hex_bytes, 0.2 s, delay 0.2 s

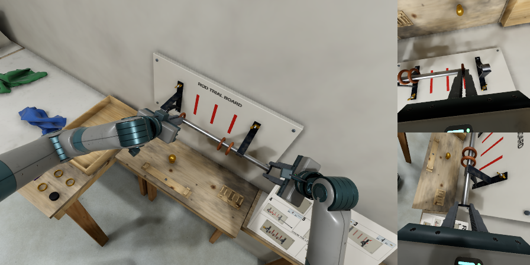R 329 632 351, -13 78 61, 45 -50 74, 33. L 9 612 519, 43 57 70, -85 0 53, 8. Base. Camera 951, 11 79 60, 99 -14 0

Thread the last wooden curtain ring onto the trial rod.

899804845800800800D197FE7F97F7800800800FFA800800800
